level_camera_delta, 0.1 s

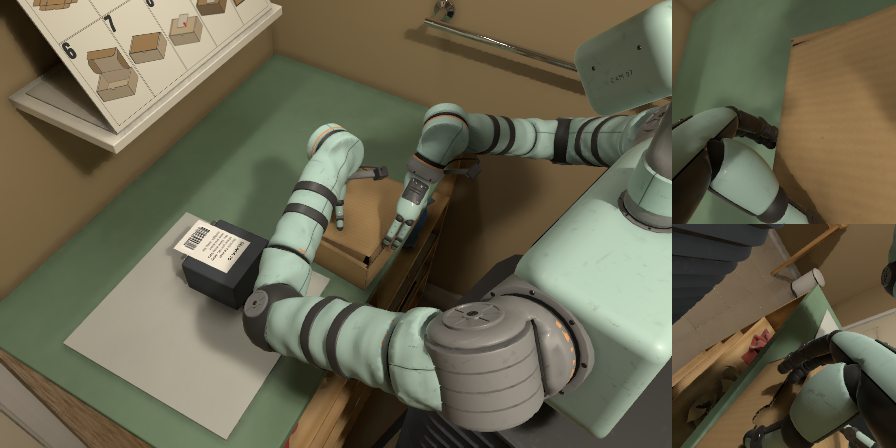R 143 786 631, -14 98 10, -47 2 -88, 58, tips 13 4 105, 18 74 106, 3 74 105. L 20 799 684, 7 96 -28, 22 -29 -93, 81, tips 12 11 103, 17 -83 105, 3 -90 105. Base. Camera 1695, 2 77 63, 100 -3 0

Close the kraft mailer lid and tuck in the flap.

R499493502499501499499t500500500i500500500m500499500 L500501499501500500489t498496501i501505502m500500500 B500500500
